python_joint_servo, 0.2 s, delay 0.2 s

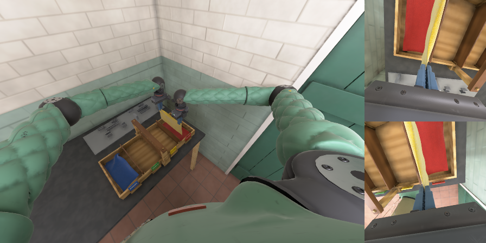R joints 66 51 -85 113 74 -81 36, 671 -206 225, -4 7 -100, 44 -89 -8, 3. L joints 78 9 -96 71 -99 83 89, 859 -113 224, -4 8 -100, -44 89 9, 3. Torso joints 928. Base. Head -20 48. Camera 142 -32 865, 62 -23 -75, -34 -94 0
right.servo_j([1.150, 0.892, -1.482, 1.977, 1.296, -1.409, 0.625])
right.gripper.move(0.003)
left.servo_j([1.365, 0.160, -1.675, 1.231, -1.729, 1.453, 1.553])
left.gripper.move(0.003)
torso.move(0.928)
base.move(0.000, 0.000, 0.000)
head.move(-0.350, 0.837)

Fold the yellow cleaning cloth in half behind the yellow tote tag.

right.servo_j([1.083, 0.871, -1.483, 1.937, 1.285, -1.331, 0.605])
right.gripper.move(0.004)
left.servo_j([1.330, 0.146, -1.713, 1.187, -1.744, 1.461, 1.543])
left.gripper.move(0.005)
